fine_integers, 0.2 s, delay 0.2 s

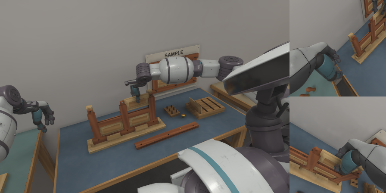R 821 122 1066, 2 1 -100, 100 -2 2, 8, tips 21 43 153, 34 71 155, 8 71 155. L 700 619 1135, 0 0 -100, -96 29 0, 34, tips 21 -31 153, 33 -85 155, 9 -85 155. Base. Camera -65 370 1610, 82 -28 -50, -37 -93 -9
82105,12154,106566,22363,21960,335,803,2075,4259,15290,3397,7056,15512,838,7148,15462,70017,61906,113487,-18675,25245,-30,3401,2144,-3089,15310,3341,-8534,15500,909,-8526,15468,0,0,0

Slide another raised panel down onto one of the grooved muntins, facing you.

82121,12161,103979,22367,21964,352,0,2319,5894,14795,3204,6170,15173,789,6381,15133,70019,61903,113491,-18675,25244,-30,3387,2132,-3100,15310,3415,-8606,15504,911,-8518,15466,0,-17,-4
